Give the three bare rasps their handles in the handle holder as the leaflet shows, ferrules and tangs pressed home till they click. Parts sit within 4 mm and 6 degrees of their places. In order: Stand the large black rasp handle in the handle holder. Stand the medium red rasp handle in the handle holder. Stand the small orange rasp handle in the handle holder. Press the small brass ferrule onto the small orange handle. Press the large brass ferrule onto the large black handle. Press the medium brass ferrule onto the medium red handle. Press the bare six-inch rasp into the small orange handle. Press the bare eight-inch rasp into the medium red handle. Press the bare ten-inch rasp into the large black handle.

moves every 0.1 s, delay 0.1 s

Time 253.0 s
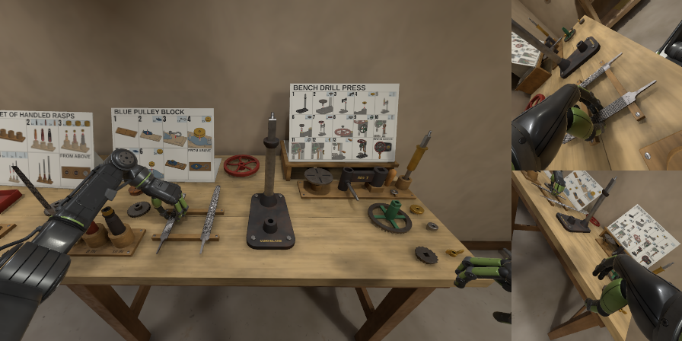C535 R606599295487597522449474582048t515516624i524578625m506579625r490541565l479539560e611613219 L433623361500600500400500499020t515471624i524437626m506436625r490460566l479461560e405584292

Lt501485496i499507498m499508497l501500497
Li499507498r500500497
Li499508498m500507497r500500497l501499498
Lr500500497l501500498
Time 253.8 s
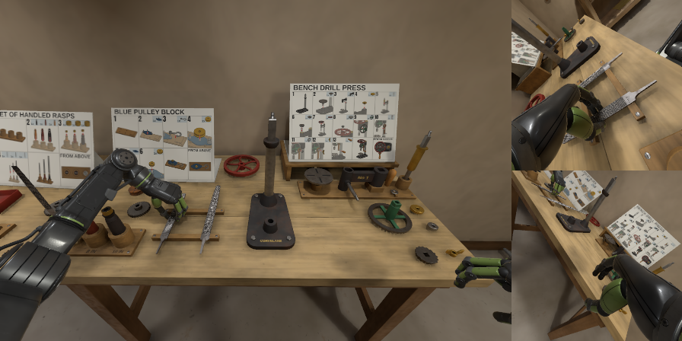C535 R606599295487597522449474582048t515516624i524578625m506579625r490541565l479539560e611613219 L432622361500600500400500499017t515470624i524438625m507438625r490460559l479460554e405583292

L499475499501500500500
L497464500506500500500
L495458501512500500500r499499499l500499499
L492454502516500499500
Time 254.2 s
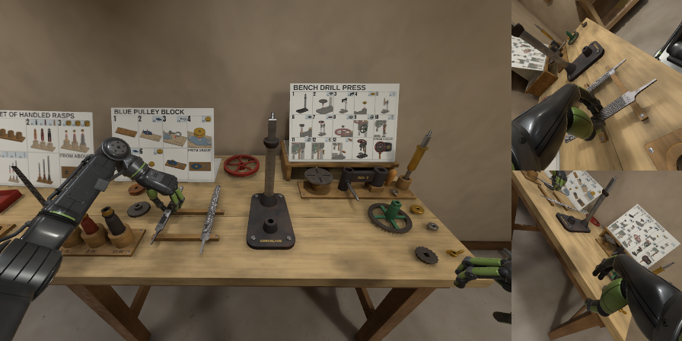C535 R606599295487597522449474582048t515516624i524578625m506579625r490541565l479539560e611613219 L431609362499600509400500499017t515470624i524438625m506438625r490459557l479459552e401580290

L490453502518500499500
L488453502518500499500t502486496r500498499
L487454502518500500500
L486454501518500500500
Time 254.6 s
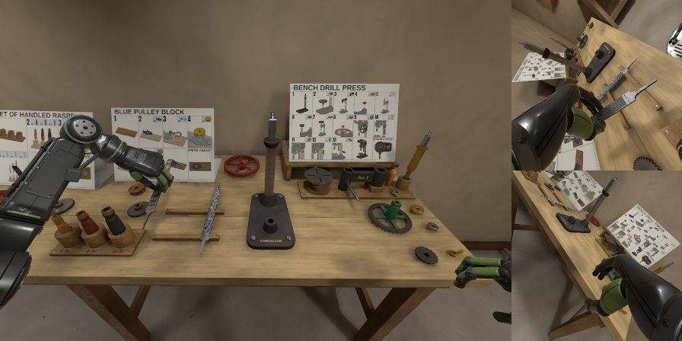C535 R606599295487597522449474582048t515516624i524578625m506579625r490541565l479539560e611613219 L426586364499592539400500499017t516470624i524438625m506438625r490457556l478458551e394576286

L486455500519500500500e484490487
L485456500519500499500
L483456499518500499500
L481456497518500500500
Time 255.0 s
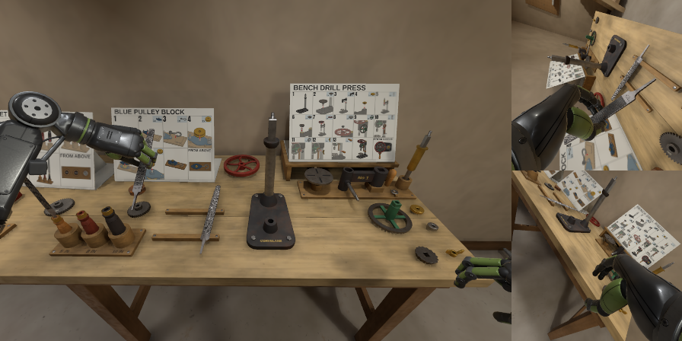C535 R606599295487597522449474582048t515516624i524578625m506579625r490541565l479539560e611613219 L419566365499578563400500499017t516470624i524438625m506438625r490457556l478458551e388572281

L480458496519500500500
L479460493519500499500
L476462491518500500500
L472465487518500500500
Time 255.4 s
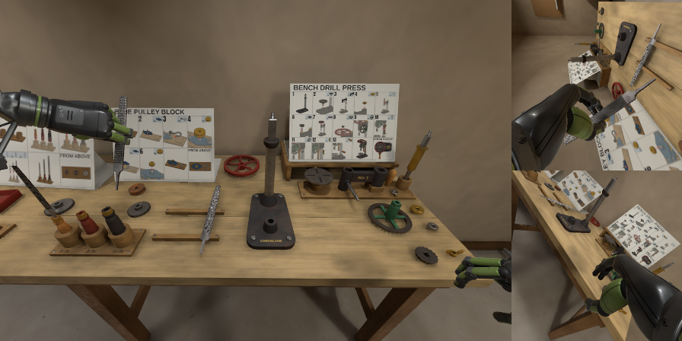C535 R606599295487597522449474582048t515516624i524578625m506579625r490541565l479539560e611613219 L411551363499560580400500499017t516470624i524438625m506438625r490457556l478458551e383570275

L470471482519500499500
L467484476519499499500
L467496471518500500500
L473507472516500500500e490525461
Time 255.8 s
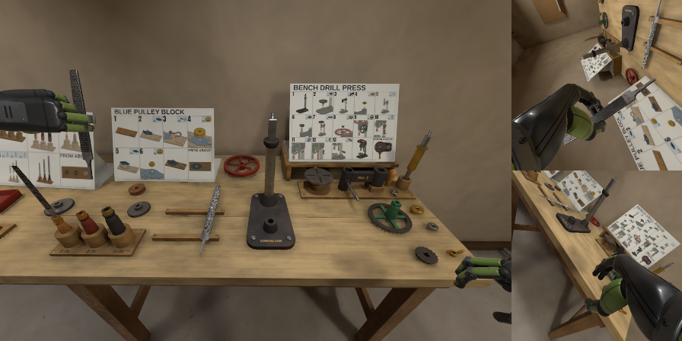C535 R606599295487597522449474582048t515516624i524578625m506579625r490541565l479539560e612613219 L396542352499532595400500499017t516470624i524438625m506438625r490457556l478458551e376575259

L479514476514500500500e501536472
L483520479513500500500t500486496
L485528480514500500500
L486533481515500500500
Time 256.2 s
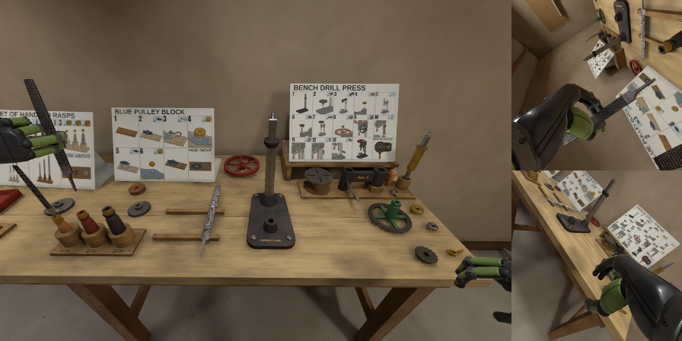C535 R606598295487597522449474582048t515516624i524578625m506579625r490541565l479539560e612613219 L389549343499513599400500499017t516470624i524438625m506438625r490457556l478458551e380593248

L489530485512500500500
L493522490508500500500
L498512496504500500500
hold
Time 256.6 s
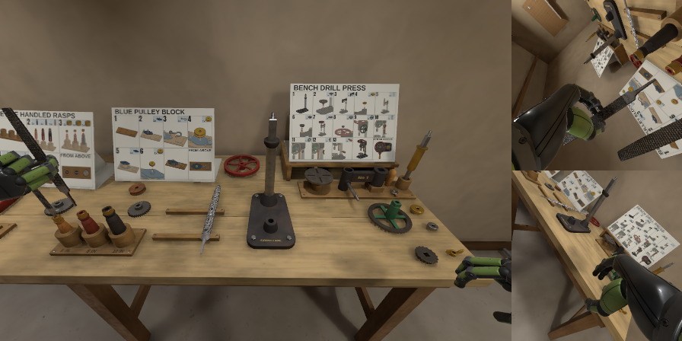C535 R606598295487597522449474582048t515516624i524578625m506579625r490541565l479539560e612613219 L386558338499499600400500499017t516470624i524438625m506438625r490457556l478458551e388606245

hold
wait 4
L501499501
hold
L501500501
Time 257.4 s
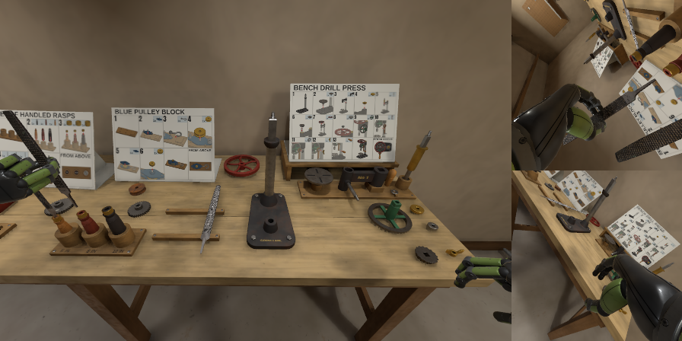C535 R606598295487597522449474582048t515516624i524578625m506579625r490541565l479539560e612613219 L386559339499500600400500499017t516470624i524438625m506438625r490457556l478458551e388606245

hold
hold
L501507500501500501500
L502514499501500503500
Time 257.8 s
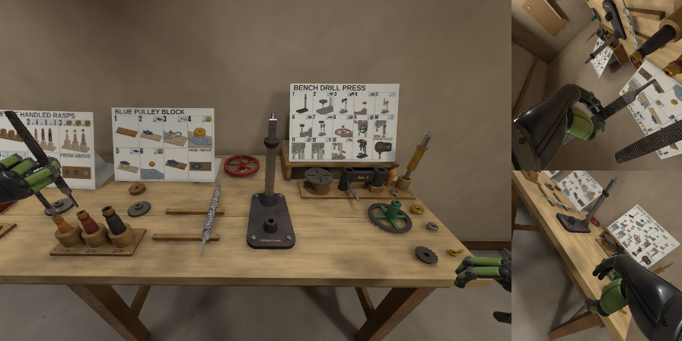C535 R606598295487597522449474582048t515516624i524578625m506579625r490541565l479539560e612613219 L386561339499499600400499499017t516470624i524438625m506438625r490457556l478458551e389607245

L502510499t499486496m500507497
hold
hold
hold
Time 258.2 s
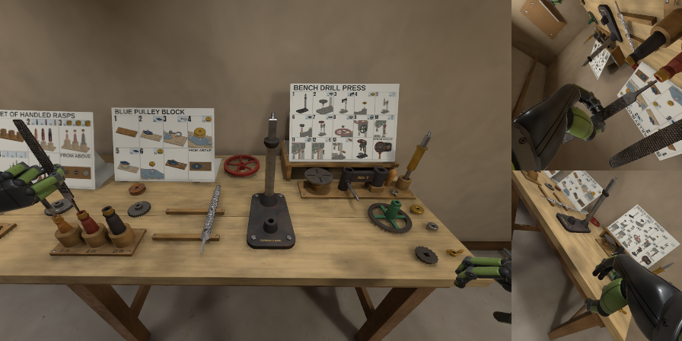C535 R606598295487597522449474582048t515516624i524578625m506579625r490541565l479539560e612613219 L386563338499499600400498499017t515470624i524438625m507438625r490457556l478458551e390609244

hold
L500500501
L500502501
L501504501
L501505501
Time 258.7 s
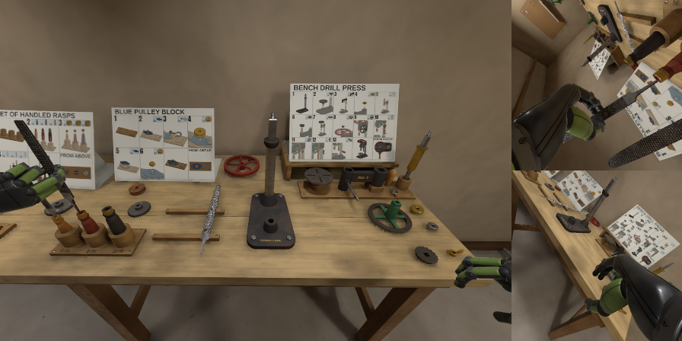C535 R606598295487597522449474582048t515516624i524578625m506579625r490541565l479539560e612613219 L386564339499499600400498499017t515470624i524438625m507438625r490457556l478458551e390609244

L500505500
L500505500
L500505500
L500505500501500500500
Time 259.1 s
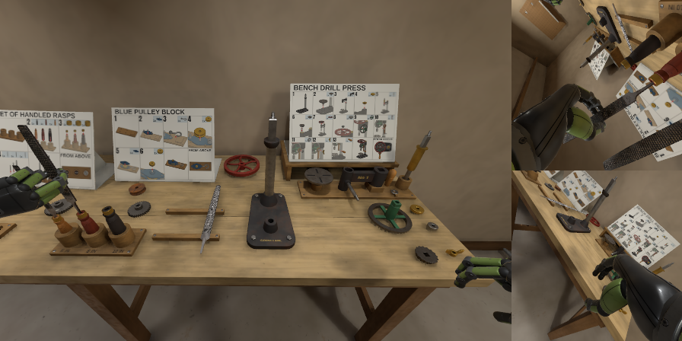C535 R606598295487597522449474582048t515516624i524578625m506579625r490541565l479539560e612613219 L386567338499499600400498499017t515470624i524438625m507438625r490457556l478458551e391611243

L499504499
L499504499501500499500
L500505500
L500505501
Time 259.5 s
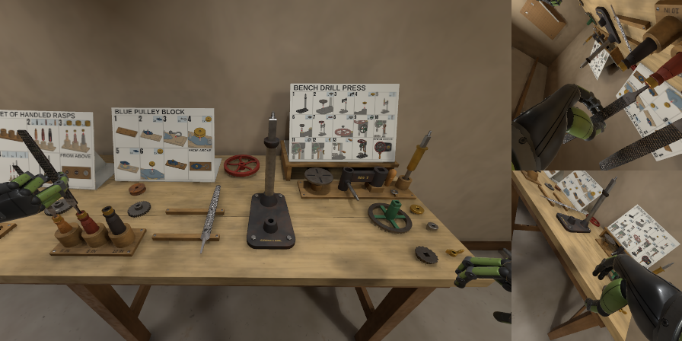C535 R606598295487597522449474582048t515516624i524578625m506579625r490541565l479539560e612613219 L386569338499497600400499499017t515470624i524438625m507438625r490457556l478458551e393613243

L500504500
L500505500
L501505500t501486496
L501504501
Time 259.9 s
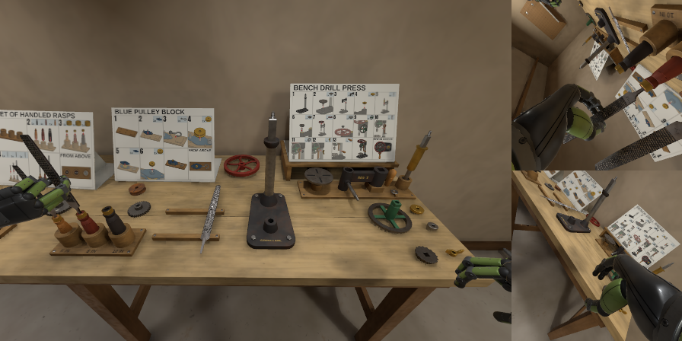C535 R606598295487597522449474582048t515516624i524578625m506579625r490541565l479539560e612613219 L386571338499497600400499499017t515470624i524438625m507438625r490457556l478458551e394614242

L500503501
L500503501
L500503500
L500502500
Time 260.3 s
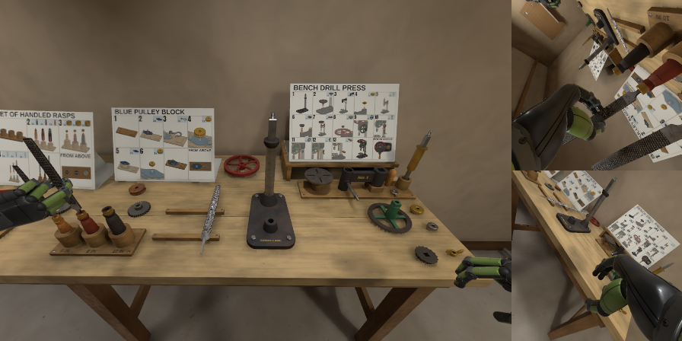C535 R606598295487597522449474582048t515516624i524578625m506579625r490541565l479539560e612613219 L386573338499497600400499499017t515470624i524438625m507438625r490457556l478458551e395614242

L500502500
L500503501
L500504501
L500500501
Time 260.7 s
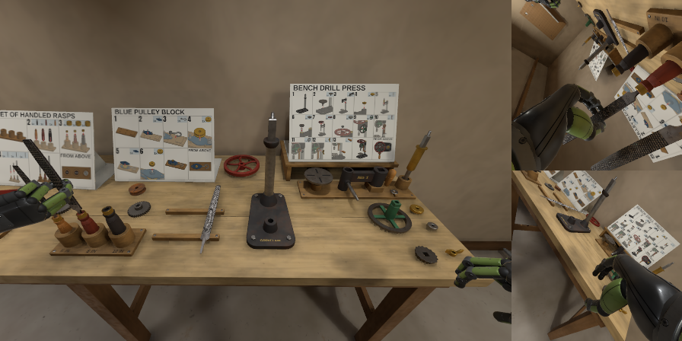C535 R606598295487597522449474582048t515516624i524578625m506579625r490541565l479539560e611613220 L386573338499497600400499499017t515470624i524438625m507438625r490457556l478458551e395615242

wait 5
Lt502487496i499506498
Lt501494499i500503499m500503499
Lt500501500i500499500m500499500
Lt500503500i500497500m500497500
